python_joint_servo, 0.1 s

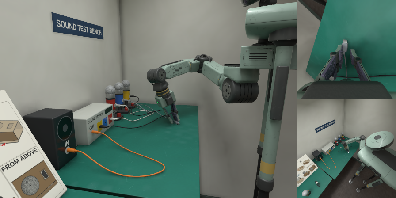R joints 57 105 -87 131 111 -104 -69, 522 -14 824, -24 -31 -92, 56 73 -39, 20. Torso joints 578. Base. Camera 169 897 1145, 47 -86 -22, -88 -48 -1
arm.servo_j([0.992, 1.826, -1.523, 2.284, 1.940, -1.812, -1.196])
arm.gripper.move(0.020)
torso.move(0.578)
base.move(0.000, 0.000, 0.000)

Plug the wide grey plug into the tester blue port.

arm.servo_j([1.077, 1.802, -1.483, 2.343, 1.907, -1.784, -1.225])
